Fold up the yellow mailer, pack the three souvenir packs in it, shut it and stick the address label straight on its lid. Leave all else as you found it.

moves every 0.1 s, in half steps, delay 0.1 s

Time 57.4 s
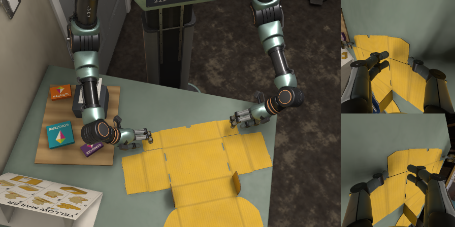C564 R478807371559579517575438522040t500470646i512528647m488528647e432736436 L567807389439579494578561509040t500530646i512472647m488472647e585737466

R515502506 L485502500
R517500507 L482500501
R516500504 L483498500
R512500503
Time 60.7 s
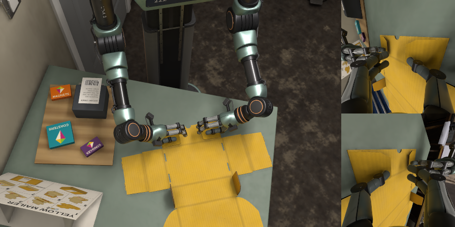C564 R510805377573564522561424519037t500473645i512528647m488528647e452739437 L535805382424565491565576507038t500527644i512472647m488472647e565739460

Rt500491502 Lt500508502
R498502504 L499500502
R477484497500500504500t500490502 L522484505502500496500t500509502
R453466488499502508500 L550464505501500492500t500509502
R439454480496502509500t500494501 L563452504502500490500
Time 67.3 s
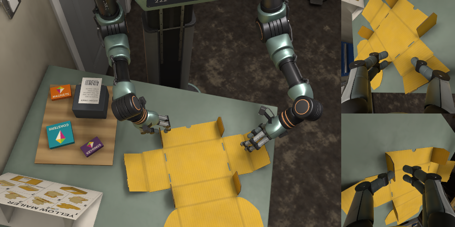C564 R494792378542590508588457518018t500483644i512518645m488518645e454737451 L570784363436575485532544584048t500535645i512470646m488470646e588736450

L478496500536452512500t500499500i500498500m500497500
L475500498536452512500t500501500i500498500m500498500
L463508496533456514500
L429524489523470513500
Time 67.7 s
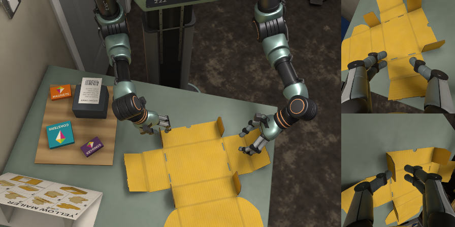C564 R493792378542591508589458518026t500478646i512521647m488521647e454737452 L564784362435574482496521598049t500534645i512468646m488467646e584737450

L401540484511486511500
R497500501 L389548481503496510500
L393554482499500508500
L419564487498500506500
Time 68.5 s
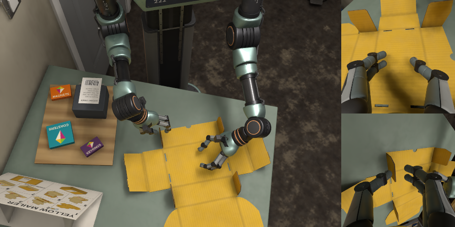C564 R493792378542591508589458518026t500478646i512521647m488521647e454737452 L532808356429567480485513598050t500534645i512467646m488467646e564736439

L497526501
L502520505
Lt500500501
L501520503t500500501
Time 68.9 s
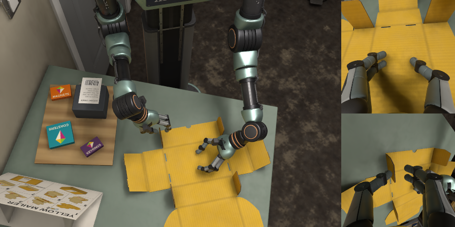C564 R493792379542591508589458518026t500478646i512521647m488521647e454737451 L531811356428567481485512598050t500534645i512467646m488466646e564735437

hold
Lt500500502
Lm500501501
hold
R500500494
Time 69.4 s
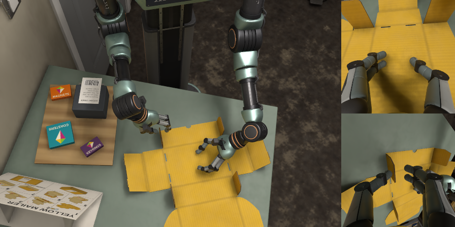C564 R493792379542591508589458518026t500478646i512521647m488521647e454737451 L531811356428567481485512598050t500534645i512467646m488467646e564735436

R500502494
hold
hold
hold
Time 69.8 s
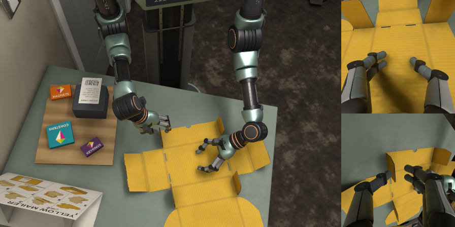C564 R493792378542591508589458518026t500478646i512521647m488521647e454738451 L531811356428567481485512598050t500534646i512467646m488467647e564735436

R502520496500500504500t500502500i500498500m500498500
R503540497499500508500t500506498i500496499m500496499
R505548498499500508500t500501500i500499500m500499500
R505544498499500508500t500504499i500497499m500497499
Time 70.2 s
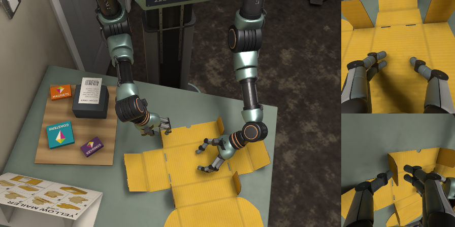C564 R494799378538592507590461518020t500482645i512519646m488519646e457737451 L531811356428567481485512598050t500534646i512467646m488467647e564735436

R503526497498500506500t500501501i500498500m500498500
Rt500501500
Rt500505498i500496499m500496499
R499500497t500504500i500496500m500496500 Lm500499500
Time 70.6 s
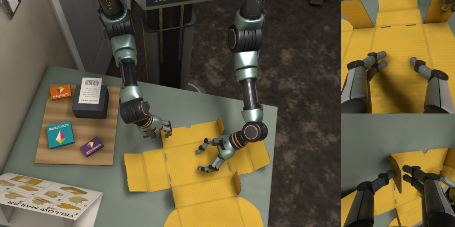C564 R494802378536593506591464519016t500483645i512517646m488517646e459737451 L531811356428567481485512598050t500534646i512467646m488467647e564735436

hold
Ri500497501m500497501
Rt500503501i500497501m500497501
Rt500504500i500496500m500496500
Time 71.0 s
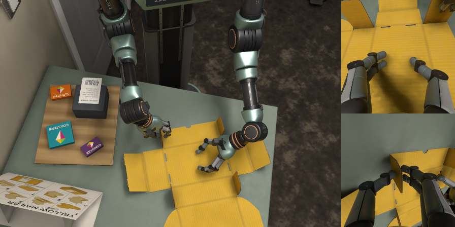C564 R494803378536593506591464519009t500487645i512513647m488513647e459737451 L531811356428567481485512598050t500534646i512467646m488467647e564735436

Rt500504500i500495500m500495500
Rt500505500i500495500m500495500
Rt500505500i500495500m500495500
Rt500501500i500499500m500499500
Rt500503498i500497498m500497498
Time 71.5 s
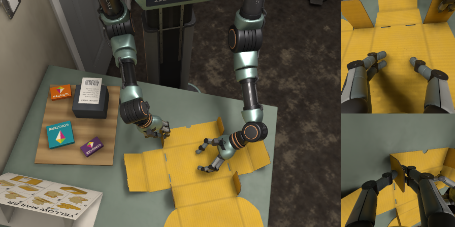C564 R494802378536593506591464519001t500490646i512509647m488509647e459737451 L531811356428567481485512598050t500534646i512467646m488467647e564735436

Rt500507496i500494497m500494497
Rt500510495i500492496m500492496
R502500496i500493497m500493497
R503494488
R505486476
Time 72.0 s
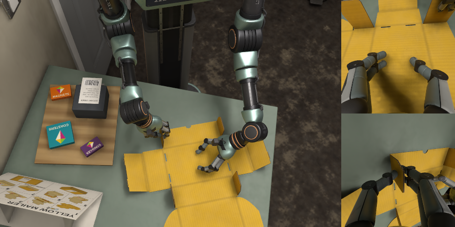C564 R494802378535593506591464519000t500491645i512508646m488508646e459737450 L531811356428567481485512598050t500534646i512467646m488467647e564735436

R507484466
R508484458
R509488452 Lm500501500
R510492448 L501520507
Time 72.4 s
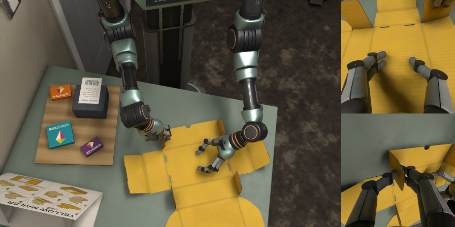C564 R495800372535593507591464519000t500491645i512507646m488508647e460738443 L531811355428567481485512598048t500531645i512467646m488465647e564735436

R512498449 Lt500505501
R511506451i500495498m500491496 Lt500508501m500503500
R511516453498502499500 Lt500511501m500504500
R510526454t500506498m500488495 Lt500512502m500505500
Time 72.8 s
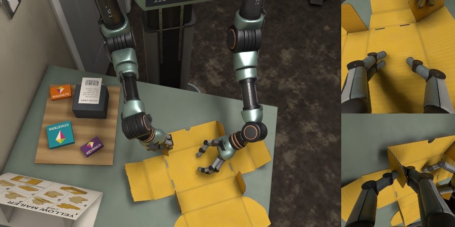C564 R497800362535593507591464519000t500494643i512507646m488511648e461738434 L531811355429567479484514598044t500527644i512467646m488464647e564735436

R509536461 Lt500514502
R508540471t500503500i500493497 Lt500515502m500505500
R503530486 Lt500516502m500505500
Lt500516503
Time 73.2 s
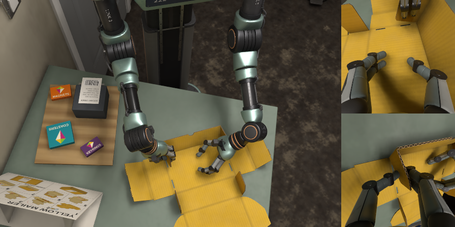C564 R499806354536593507591464519000t500495642i512508646m488512648e461738426 L531811354429567479484514598045t500529644i512467646m488466647e564735436

Lt500516503m500504500
Rt500502501m500485493 Lt500517503
R500500500500500500500 Lt500518503
Lt500519502
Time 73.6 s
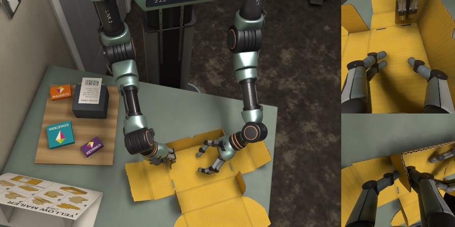C564 R499806354536593507591464519000t500495643i512508646m488512648e461738426 L531811354429567479484514598046t500530644i512467646m488468647e564735436

Rt500502500m500484493 Lt500519502m500502500
R502502501 Lt500520502
R500500500500500500500 Lm500501500
Lt500521502
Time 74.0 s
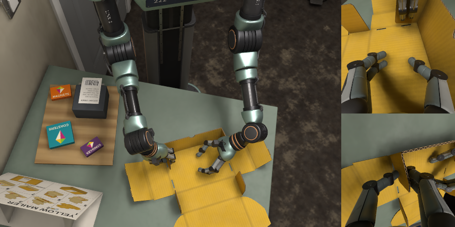C564 R499806354535593507591464519000t500494643i512508646m488511648e461738426 L531811354429567479484514598046t500531645i512467646m488469647e564735436

Lt500522502
hold
Ri500494498 Lt500523502m500499500
Rt500501500i500497499m500493497 Lm500499500
Rt500499500i500501500m500501500
Rt500498500i500502500m500502500 Lm500499500
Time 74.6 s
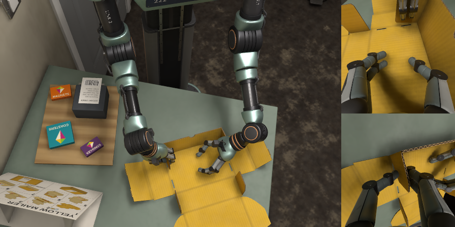C564 R498805354535593507591464519000t500494644i512508646m488511648e461738426 L531811354429567479484513598047t500532645i512467646m488468647e564735436

R502500501t500497500i500503499m500503499 Lt500522501m500499500
Rt500496500i500504499m500503499
Rt500494501i500505500m500504500 Lt500522501
Rm500502500
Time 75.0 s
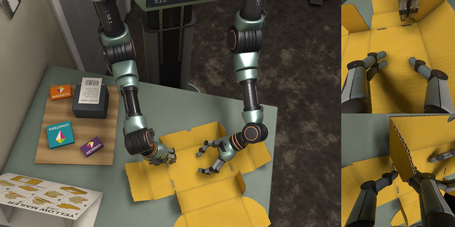C564 R499806354536593507591464519005t500490644i512511646m488514647e461738426 L531811354428567479484513598048t500533645i512467646m488468647e564735436

Ri500502501m500500499
R499478502500500496500t500493501i500506500m500504499
R498444504503500488500t500496501i500502500m500501499
R502432479503502488500t500493501i500506500m500506500 Lt500519501
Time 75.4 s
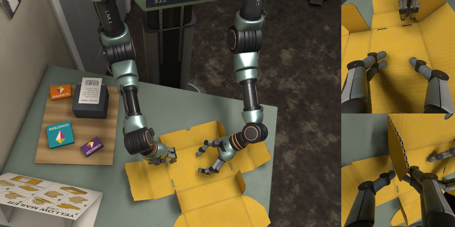C564 R499802354538592507590461519015t500484645i512516646m488517647e459738427 L531811354428567480484513598049t500534645i512467646m488468647e564735436

R511442442502504496500m500504500
R519460406500506504500t500496500 Lt500518501
R523478384499506513500 Lt500516501
R523496384498506516500
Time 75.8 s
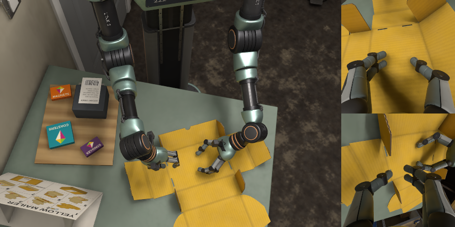C564 R501791339539592507591460515025t500479646i512520646m488521647e463734410 L531811354428567480484513598051t500535645i512467646m488468647e564735436

R520512396497506514500 Lt500515501
R511516435496506509500 Lt500508501i500501500m500501500
R503506476 Lt500496500i500505499m500505499
Lt500490499i500509499m500509499
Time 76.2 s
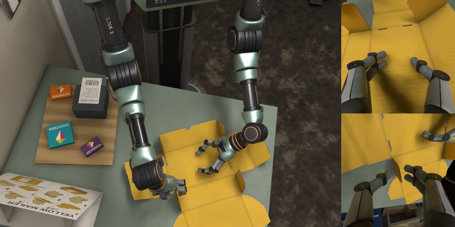C564 R505793320531595504594469512026t500478645i512521647m488521647e467725394 L531811354428567480484512598051t500536645i512467646m488467647e564735436

Lt500488498i500509498m500511498
R500500500 Lt500492499i500505500m500510499
Lt500495500i500499500m500507499
R502506494 Lt500502501i500495501m500505500
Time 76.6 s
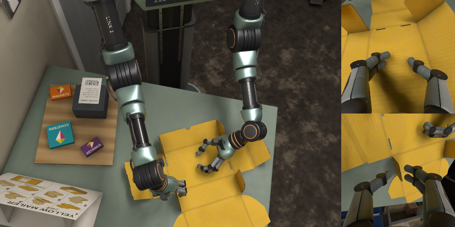C564 R505793321531595503594469512026t500478645i512521647m488521647e467726395 L531811355429567479485514598038t500526644i512476645m488467646e564736437

R511522489502498501500t500503499i500497499m500497499 Lt500504501i500495501m500503500
R518536483502496501500t500504500i500496500m500496500 Lt500505501i500495501m500502500
R521542480500496500500t500504500i500496500m500496500
R520538482499496502500t500500501i500500501m500500501
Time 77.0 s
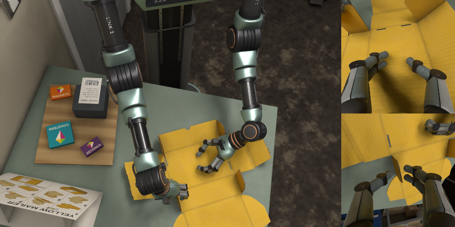C564 R507799318531595505594469513020t500481645i512518646m488519646e469720387 L531811355428567479485514598041t500527643i512470646m488467646e564736437

R512520492t500504499i500497499m500497499 Lt500506502i500498500m500501501
R503504499t500499500i500500501m500499500
R499500502t500504499i500497499m500497499 Lm500500501
Rt500503500i500497500m500497500
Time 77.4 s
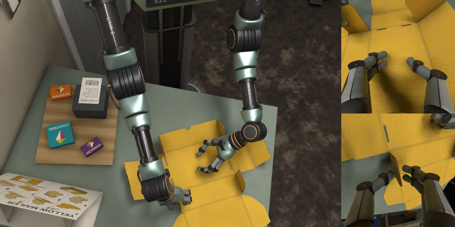C564 R510803316530595505594470515017t500482645i512517647m488517646e471716383 L531811355428567479485514598042t500527644i512468646m488468646e564736437

Ri500495500m500496501
Rt500503501
Rt500503500i500496500m500496500
Rt500504501i500495500m500494500
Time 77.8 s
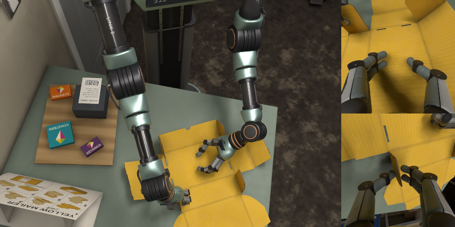C564 R510803316530595505594470515009t500486645i512512647m488513647e471716383 L531811355428567479485514598042t500527644i512468646m488468646e564736437

Rt500505500i500495500m500494500
Rt500505500i500495500m500495500
Rt500501500i500495500m500499500
Rt500504498i500498499m500496498
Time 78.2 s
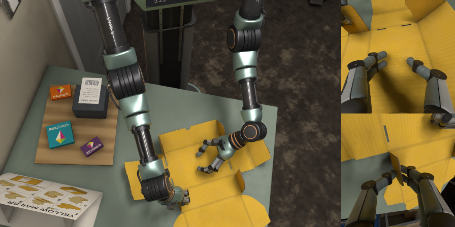C564 R509803316530595505594470515001t500490646i512507647m488509648e471716383 L531811355428567479485514598042t500527644i512468646m488468646e564736437

Rt500507496i500497497m500493496
R501498503t500510495i500495497m500491496
R499492513
R499486523
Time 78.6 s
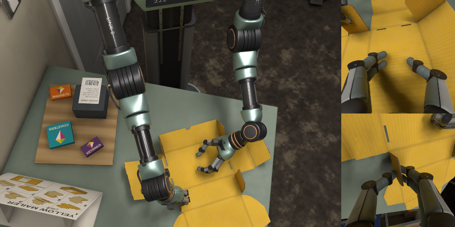C564 R509803316530595505594470515000t500491645i512506646m488508647e470718385 L531811355428567479485514598042t500527644i512468646m488468646e564736437

R495484535
R491486544
R488492551
R485500554
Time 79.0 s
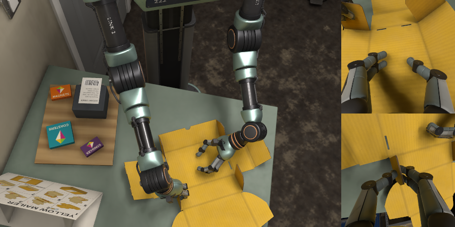C564 R508799323530595504594470515000t500491645i512506646m488508647e469726397 L531811355428567479485514598042t500527644i512468646m488468646e564736437

R485510554
R485520552
R487528549
R487536542t500506498i500492496m500491496
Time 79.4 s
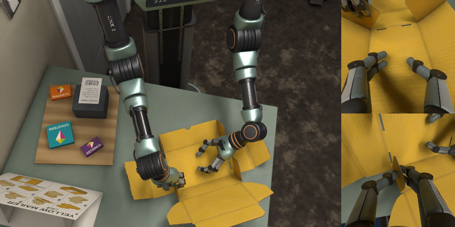C564 R505801333530595504594470515000t500493644i512508647m488509647e467732407 L531811355428567479485514598042t500527644i512468646m488468646e564735437

R491540533
R493538523
R495528513
hold
